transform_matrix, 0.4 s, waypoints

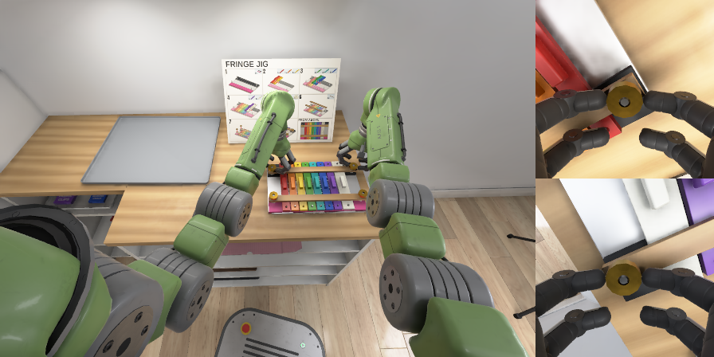R 688 -155 36, -1 0 -100, 14 99 0, 28, tips 19 -22 131, 18 22 131, -18 21 130, -18 -20 130. L 612 116 35, 0 0 -100, 31 95 0, 28, tips 19 22 131, 18 -22 131, -18 -21 131, -18 21 130. Base. Camera 107 17 662, 57 14 -81, 24 -97 0
right matrix: -0.990 0.139 -0.007 0.688 0.139 0.990 0.001 -0.155 0.007 0.000 -1.000 0.036; gripper: 0.028; thumb: 0.019 -0.022 0.131; index: 0.018 0.022 0.131; middle: -0.018 0.021 0.130; ring: -0.018 -0.020 0.130
left matrix: -0.952 0.306 -0.002 0.612 0.306 0.952 0.004 0.116 0.004 0.003 -1.000 0.035; gripper: 0.028; thumb: 0.019 0.022 0.131; index: 0.018 -0.022 0.131; middle: -0.018 -0.021 0.131; ring: -0.018 0.021 0.130
base: 0.000 0.000 0.000

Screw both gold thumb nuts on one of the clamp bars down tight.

right matrix: -0.699 -0.715 -0.004 0.682 -0.715 0.699 -0.001 -0.140 0.003 0.002 -1.000 0.036; gripper: 0.027; ring: -0.018 -0.021 0.130
left matrix: -0.797 -0.604 0.000 0.609 -0.604 0.797 0.003 0.132 -0.002 0.002 -1.000 0.035; thumb: 0.019 0.022 0.130; middle: -0.018 -0.022 0.130
